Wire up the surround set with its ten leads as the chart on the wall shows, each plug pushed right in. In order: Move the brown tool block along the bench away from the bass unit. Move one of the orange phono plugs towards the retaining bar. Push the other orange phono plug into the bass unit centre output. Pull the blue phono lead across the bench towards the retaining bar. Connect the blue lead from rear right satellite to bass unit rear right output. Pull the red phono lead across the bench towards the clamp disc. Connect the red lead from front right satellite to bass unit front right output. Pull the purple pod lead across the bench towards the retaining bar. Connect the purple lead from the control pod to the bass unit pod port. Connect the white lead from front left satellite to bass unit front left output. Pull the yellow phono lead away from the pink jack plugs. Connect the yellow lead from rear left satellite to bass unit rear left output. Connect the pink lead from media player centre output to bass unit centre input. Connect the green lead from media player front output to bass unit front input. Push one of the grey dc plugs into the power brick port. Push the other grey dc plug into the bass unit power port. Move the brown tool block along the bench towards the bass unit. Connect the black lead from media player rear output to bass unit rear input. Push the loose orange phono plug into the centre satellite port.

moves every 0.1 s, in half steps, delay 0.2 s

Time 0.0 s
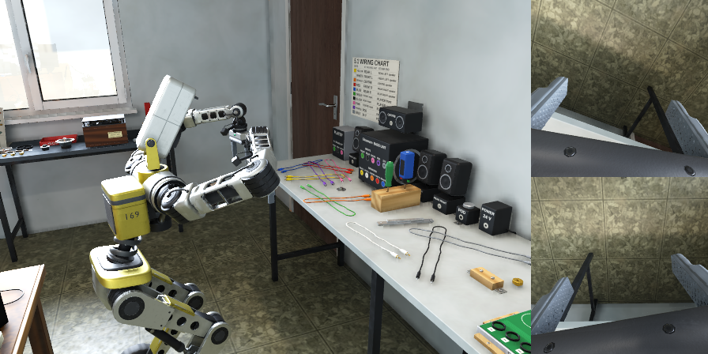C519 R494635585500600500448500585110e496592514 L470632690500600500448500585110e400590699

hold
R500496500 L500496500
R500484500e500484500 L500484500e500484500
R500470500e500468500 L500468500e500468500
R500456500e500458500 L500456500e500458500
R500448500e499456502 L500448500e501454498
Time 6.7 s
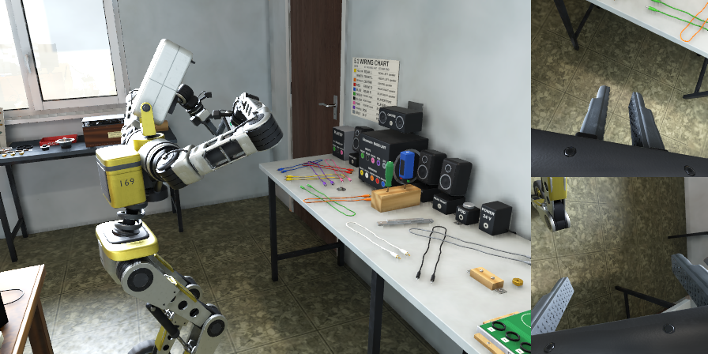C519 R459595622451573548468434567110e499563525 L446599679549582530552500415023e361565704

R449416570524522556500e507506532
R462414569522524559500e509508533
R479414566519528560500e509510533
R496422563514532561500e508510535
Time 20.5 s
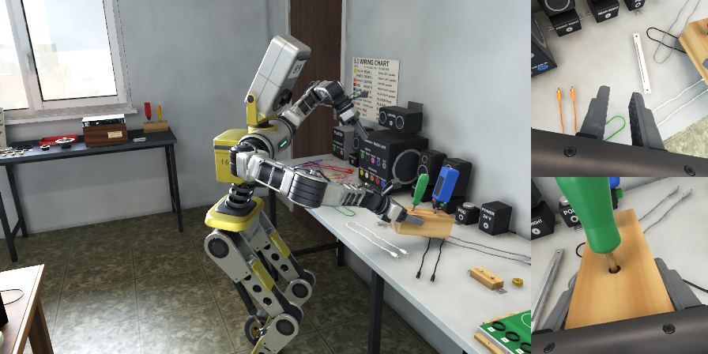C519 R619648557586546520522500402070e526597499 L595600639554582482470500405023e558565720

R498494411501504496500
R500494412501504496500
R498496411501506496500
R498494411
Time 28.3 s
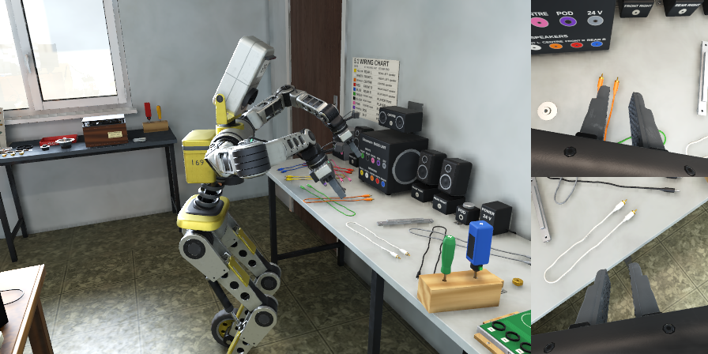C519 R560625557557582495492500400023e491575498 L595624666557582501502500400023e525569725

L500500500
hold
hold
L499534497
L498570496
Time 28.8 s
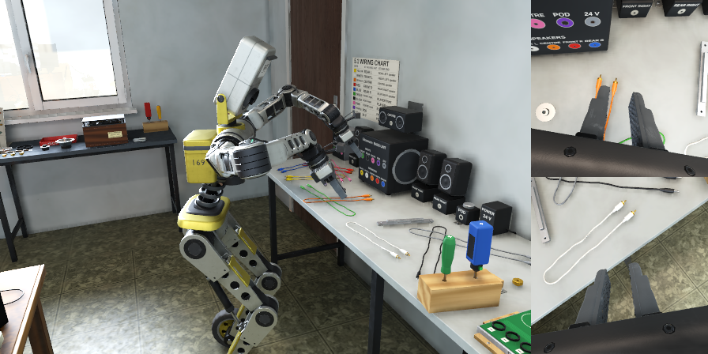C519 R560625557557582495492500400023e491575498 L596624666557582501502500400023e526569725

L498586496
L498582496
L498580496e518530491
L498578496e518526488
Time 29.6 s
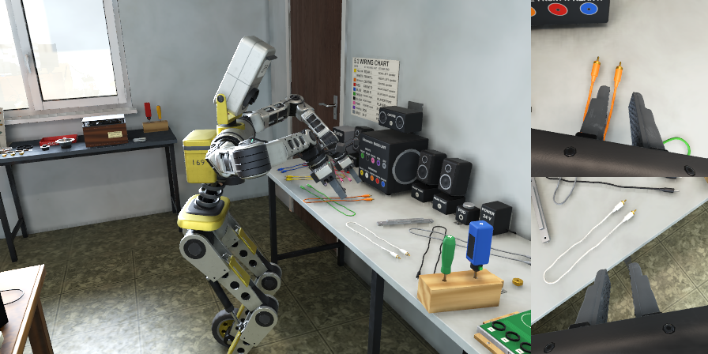C519 R560625557557582496492500400023e491575498 L595653664557582501502500400023e532580722

hold
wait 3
L501498498
hold
hold
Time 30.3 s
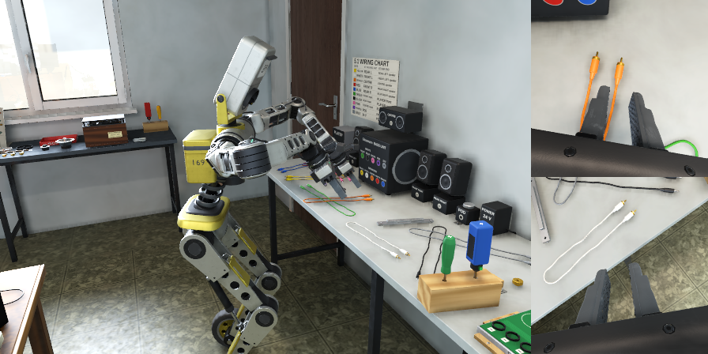C519 R560625557557582495492500400023e491575498 L595657664557582501502500400023e533582722

hold
L522520503
L542538502
L547546503500498500500
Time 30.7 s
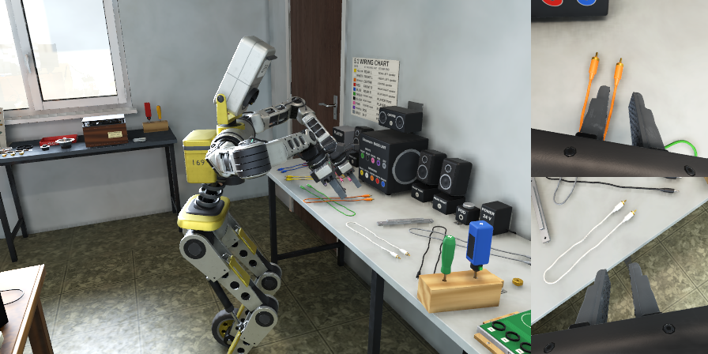C519 R560625557557582495492500400023e491575498 L596657664557582501502500400023e533582722

L540542501e520522475
L528542502e516516477
L516540501e513516482
L507528500e507516490
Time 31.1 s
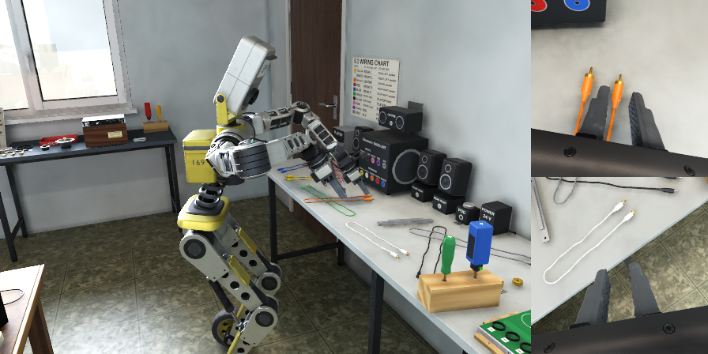C519 R560625557557582495492500400023e491575498 L605667664557582502503500400023e537587717

L503518499
L500514500
L500508500
L500504500
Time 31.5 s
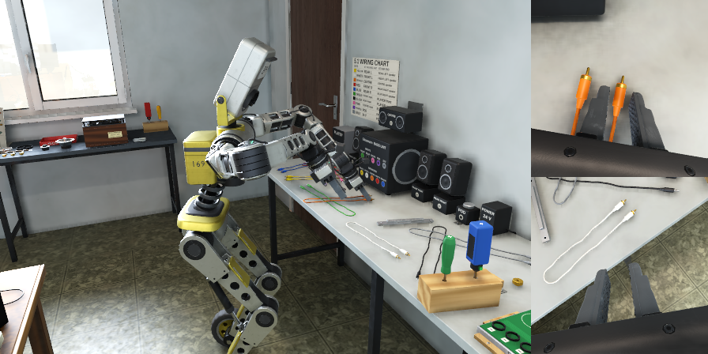C519 R560625557557582496492500400023e491576498 L607673665557582502503500400023e539590714

L500502500
hold
L500500500500500500477
hold
hold
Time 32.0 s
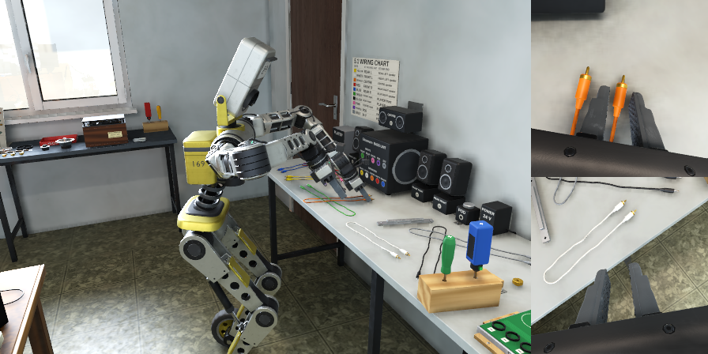C519 R560625557557582495492500400023e491576498 L607674665557582502503500400023e539591714

hold
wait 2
L492470494500502500500
L486442485500508500500
L481442465500518500500
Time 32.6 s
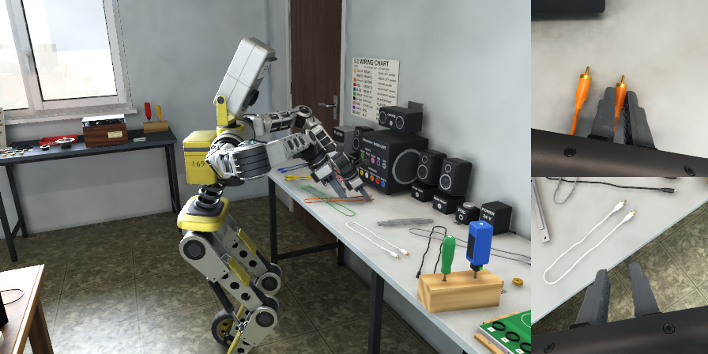C519 R560625557557582495492500400023e491576498 L607674665557582502503500400010e539591714

L478462444500528500500e500470493
L479476432500534500500e506478485
L480484430500536500500
L479488432500534500500
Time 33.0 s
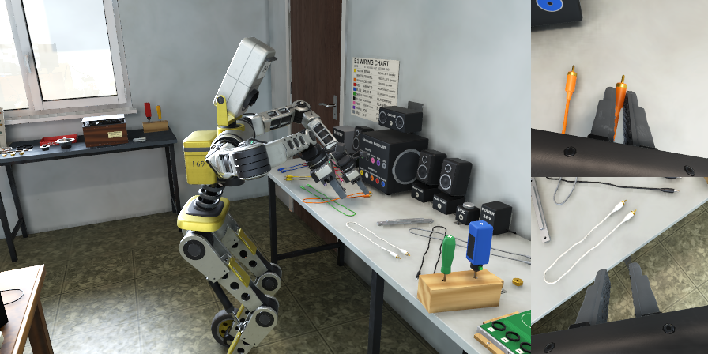C519 R560625557557582495492500400023e491576498 L603663657557582494490500400010e538585715

L478488434500534500500
L474488436499536502500
L470490438499536502500e507488483
L464492443500534500500e505486486
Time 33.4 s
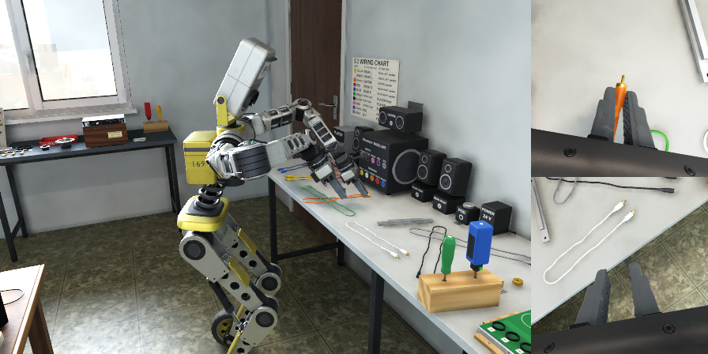C519 R560625557557582495492500400023e491576498 L598660642554582480464500407010e540583711

L458492449500534500500e502488490
L445494460500534500500e498490499
L434496469500534500500e494490508
L425502475500534500500e493494514
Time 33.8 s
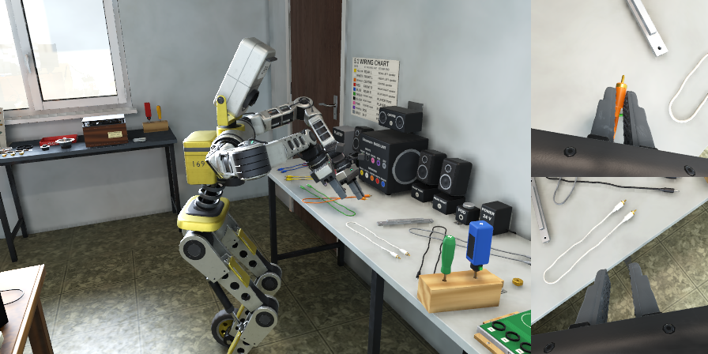C519 R560625557557582496492500400023e491576498 L590658630546582466441500419010e541580708

L422510475499536502500e495500507
L433522463499536502500e506506492
L445534452500534500500e518516471
L458538449500530500500e522520462
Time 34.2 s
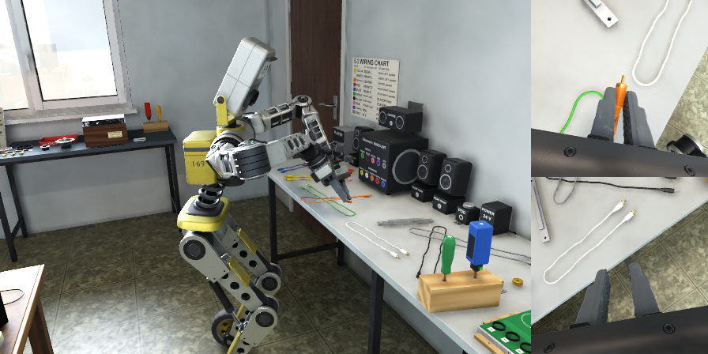C519 R560625557557582496492500400023e491576498 L574658623536582455422500438010e540579710

L469536454500524500500e520520460
L482540473500514500500
L496542492
L500532500
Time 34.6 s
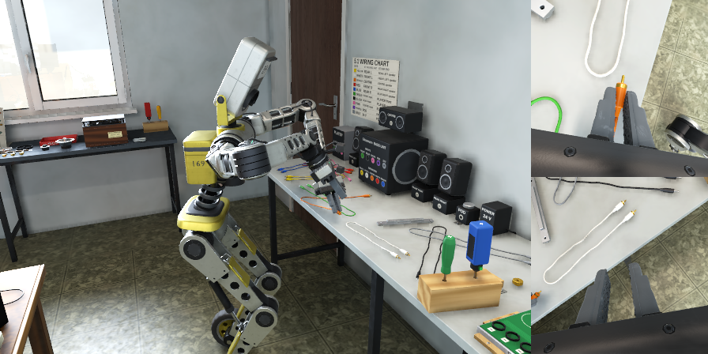C519 R560625557557582495492500400023e491576498 L564666613525582449410500457010e544583702

L500518500500500500517
L500508500
hold
hold
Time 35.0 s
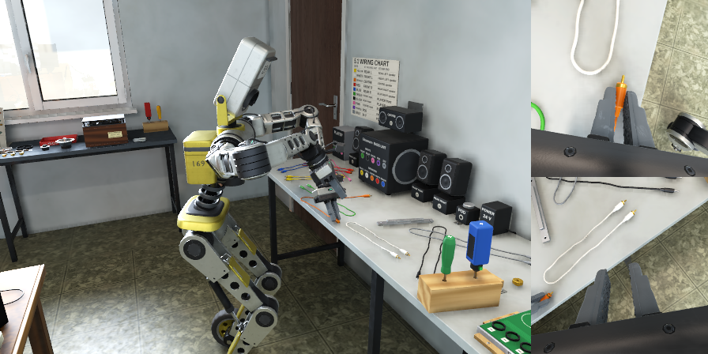C519 R560625557557582495492500400023e491576498 L564673612523582448409500459019e545589701

L501496503
L495478514
L487460525500500500497e486464524
L486454531e480456532
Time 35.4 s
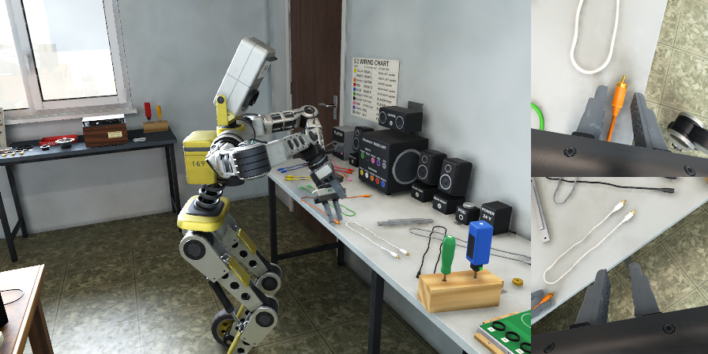C519 R560625557557582496492500400023e491576498 L564673612523582448409500459027e545589701

L486454531e476466542
L486452531
L488454528e473478542
L493474517
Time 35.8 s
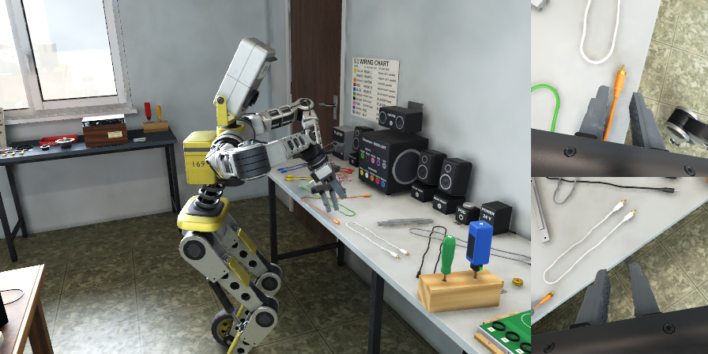C519 R560625557557582496492500400023e491576498 L561663618523582448409500459024e541582709

hold
L500500500
hold
L502500504500498500500
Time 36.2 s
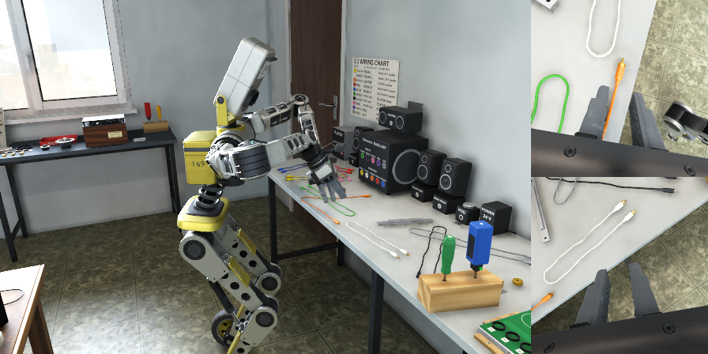C519 R560625557557582496492500400023e491576498 L559657622523582448409500459024e537579714

L516500523500486500500
L529500542500472500500
L537500552500466500500
L537500552500466500500e481510528
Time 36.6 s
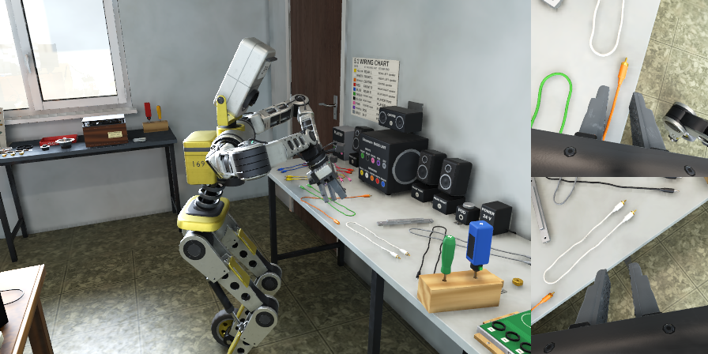C519 R560625557557582496492500400023e491576498 L561657624526582449411500455024e536579716

L537502552500466500500e481506528
L536500554500466500500e481508524
L536500554500466500500e482508522
L537500552500466500500
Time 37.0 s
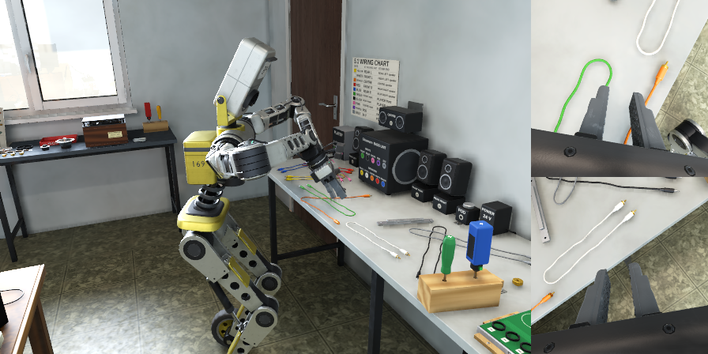C519 R560625557557582496492500400023e491576498 L569657636538582457425500434024e532582723

L537500552500466500500
L538500553500466500500
L537500552501466498500
L536500554501466498500e493500507
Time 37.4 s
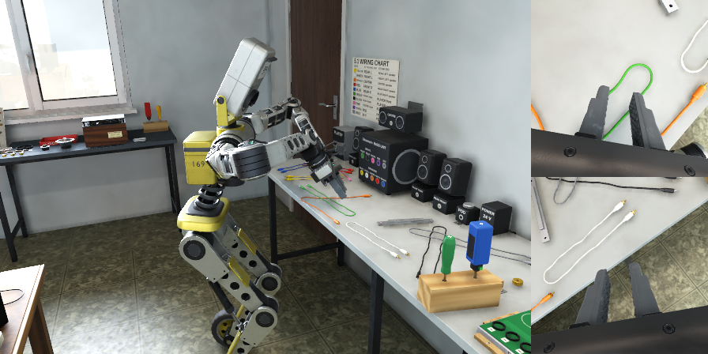C519 R560625557557582496492500400023e491576498 L577657647547582468445499417024e528584727

L536500554500466500500
L537500552500466500500
L537500552502466501500
L537500552500468500500
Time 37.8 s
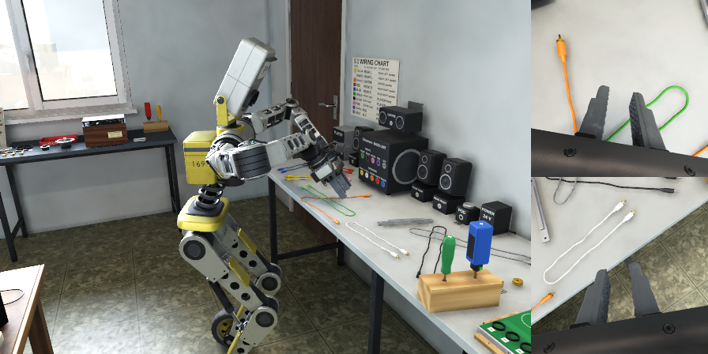C519 R560625557557582496492500400023e491576498 L585657659554582481468500405024e526584730

L535500551500468500500
L533500547500470500500
L519500528501482498500e503492495
Le502494497
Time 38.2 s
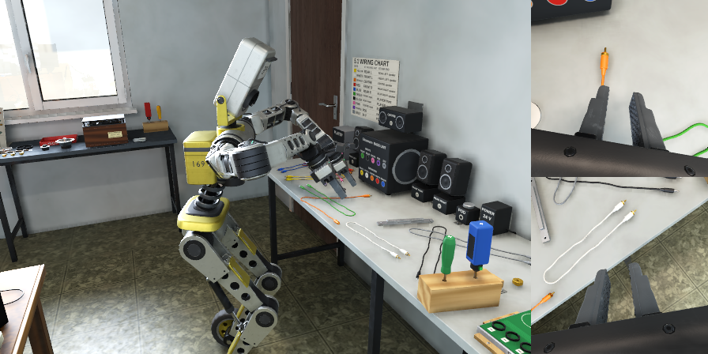C519 R560625557557582495492500400023e491576498 L593657671557582495493500400024e526586730

hold
hold
hold
hold
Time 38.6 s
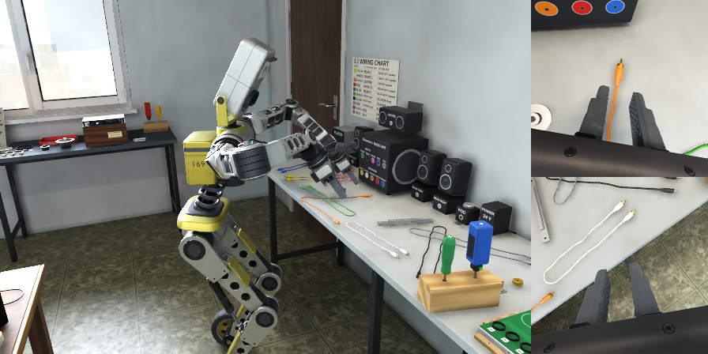C519 R560625557557582495492500400023e491576498 L595657674558582500501500400024e526585730

L522520500500498500500
L543538501
L546546500
L539544500500498500500
L529542501
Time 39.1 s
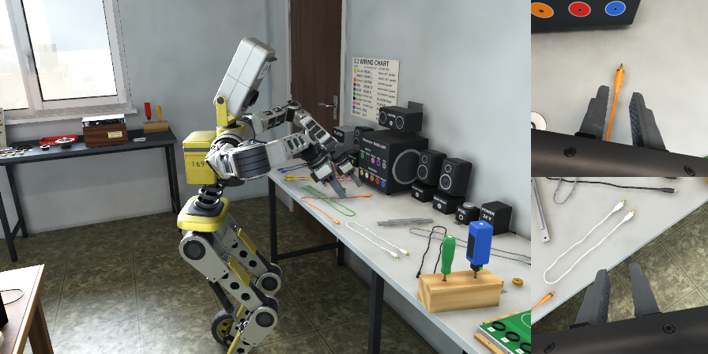C519 R560625557557582495492500400023e491576498 L600661674557582501502500400024e529587727

L517538500
L507528500
L502518501e505502493
L500512500e502498497
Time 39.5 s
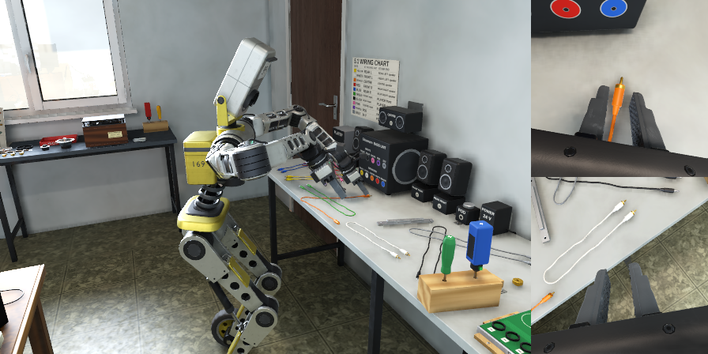C519 R560625557557582495492500400023e491576498 L606671674557582502502500400024e534592722

L500506500
L500502500
hold
L498502499500500500476
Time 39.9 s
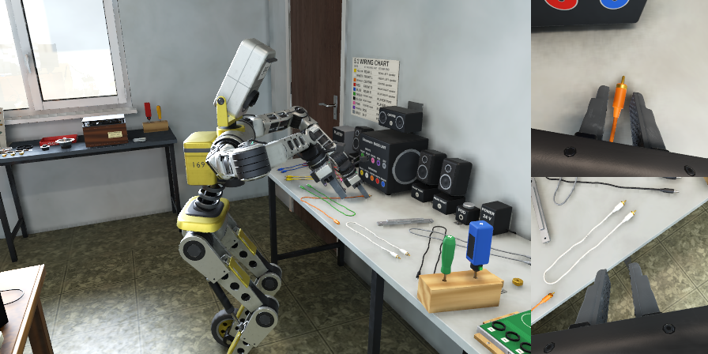C519 R560625557557582495492500400023e491576498 L607674675557582502502500400024e534593721

hold
L500502500
hold
L500498500
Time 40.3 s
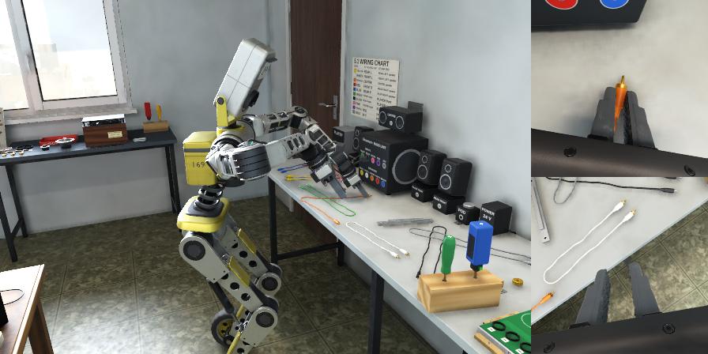C519 R560625557557582496492500400023e491576498 L607674675558582501503500400010e534593721

L495474504
L492448512500496500500
L497448537499486502500
L502464560499476502500
L508480576500472500500e482488519
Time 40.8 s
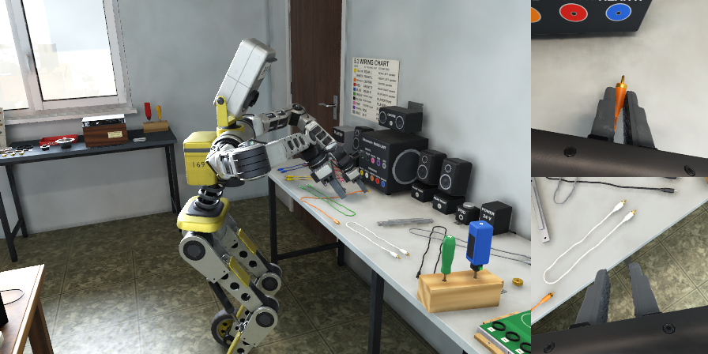C519 R560625557557582496492500400023e491576498 L606667676557582503505500400010e532590724

L510490577501472498500
L510496570502474501500
L507498556502478501500
L504498532500488500500
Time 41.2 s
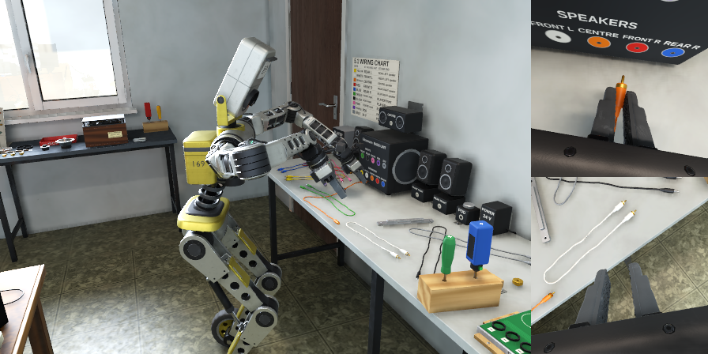C519 R560625557557582496492500400023e491576498 L607663692555582514525500403010e528588728

hold
hold
hold
hold
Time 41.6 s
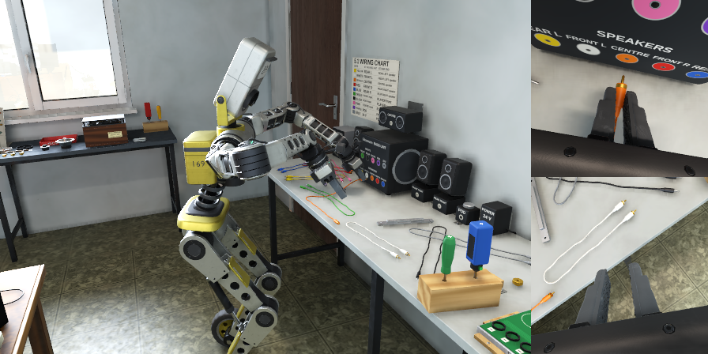C519 R560625557557582496492500400023e491576498 L608662698554582518533500405010e527588730

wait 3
L510502502
L521502508
L521502508
L517500504
